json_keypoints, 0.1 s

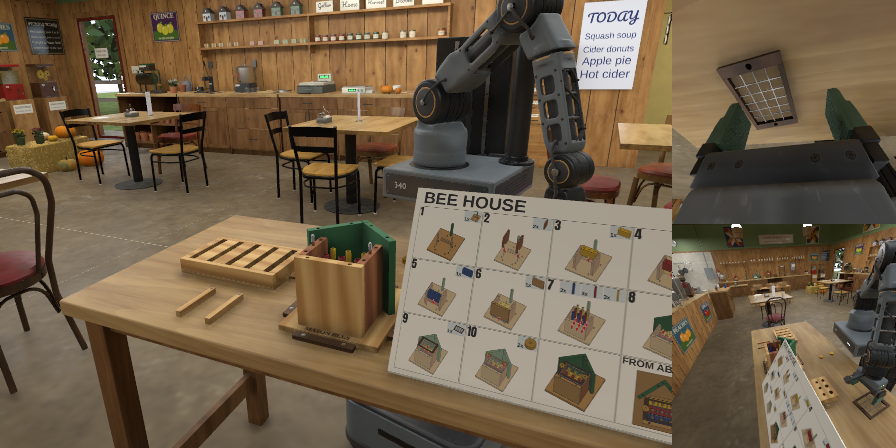R 202 352 61, 1 0 -100, 32 -95 1, 94. Base. Camera 1210 562 468, -74 -59 -33, -62 78 -3
{"arm": {"points": [201.1, 352.9, 181.4, 184.1, 406.4, 61.0, 220.3, 298.3, 61.8]}, "base": [0.0, 0.0, 0.000]}

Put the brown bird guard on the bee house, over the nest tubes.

{"arm": {"points": [183.3, 372.4, 167.2, 162.6, 425.3, 47.2, 204.4, 319.3, 47.3]}}
